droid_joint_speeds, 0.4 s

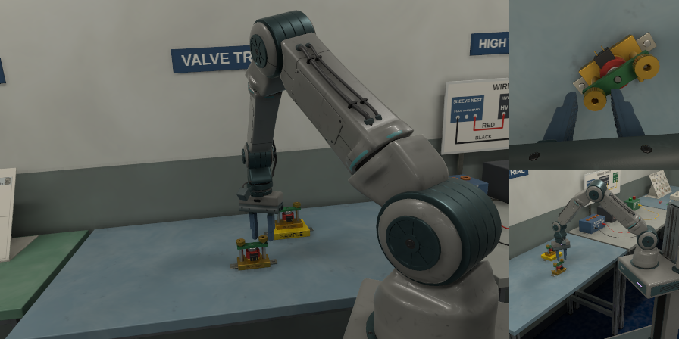R joints 26 43 -18 100 19 41 33, 466 -335 85, -1 1 -100, 100 5 -1, 36. Torso joints 566. Base. Camera 74 470 489, 44 -87 -24, -90 -44 -6

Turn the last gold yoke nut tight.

[0.40, -0.04, 0.54, 0.00, -0.56, -0.06, -1.77, 0.68, 0.000, 0.000, 0.000, 0.000]
